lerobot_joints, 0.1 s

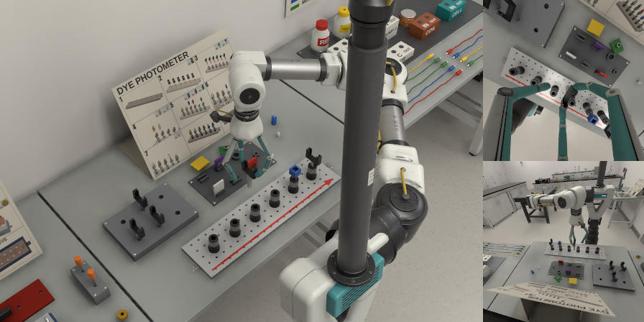R joints 103 49 -84 107 -82 99 -32, 481 -153 165, 0 1 -100, 2 -100 -1, 55, tips 0 -38 199, 28 14 200, -29 14 200. Torso joints 268. Base. Camera -328 556 1406, 51 -43 -75, -65 -76 0
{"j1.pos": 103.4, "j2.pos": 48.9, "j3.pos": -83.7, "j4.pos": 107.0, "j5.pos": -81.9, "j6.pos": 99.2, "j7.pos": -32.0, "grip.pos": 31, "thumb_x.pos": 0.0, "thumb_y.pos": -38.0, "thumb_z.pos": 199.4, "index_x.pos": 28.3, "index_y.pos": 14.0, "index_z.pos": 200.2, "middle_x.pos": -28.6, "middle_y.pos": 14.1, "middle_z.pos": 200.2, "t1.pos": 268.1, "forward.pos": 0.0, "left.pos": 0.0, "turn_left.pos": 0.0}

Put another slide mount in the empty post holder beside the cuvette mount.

{"j1.pos": 104.3, "j2.pos": 57.4, "j3.pos": -83.2, "j4.pos": 114.5, "j5.pos": -79.8, "j6.pos": 100.4, "j7.pos": -32.7, "grip.pos": 23, "thumb_x.pos": 0.0, "thumb_y.pos": -38.0, "thumb_z.pos": 199.4, "index_x.pos": 20.6, "index_y.pos": 13.0, "index_z.pos": 199.0, "middle_x.pos": -20.9, "middle_y.pos": 13.0, "middle_z.pos": 199.0, "t1.pos": 266.9, "forward.pos": 0.0, "left.pos": 0.1, "turn_left.pos": 0.0}
